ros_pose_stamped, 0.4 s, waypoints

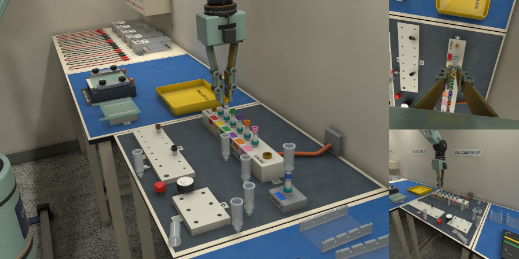R 778 -110 135, 0 1 -100, 100 1 0, 15. Base. Camera 307 -1204 600, 29 85 -44, 93 -35 -7
pose: {position: {x: 0.7781, y: -0.1095, z: 0.1347}, orientation: {x: -0.705, y: -0.709, z: -0.003, w: 0.001}}
gripper: {position: 0.0147}
base: {forward: 0.0000, left: 0.0000, turn_left: 0.000}

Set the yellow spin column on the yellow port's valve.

pose: {position: {x: 0.7778, y: -0.1104, z: 0.1309}, orientation: {x: -0.705, y: -0.709, z: -0.002, w: 0.010}}
gripper: {position: 0.0111}
base: {forward: 0.0000, left: -0.0001, turn_left: 0.000}
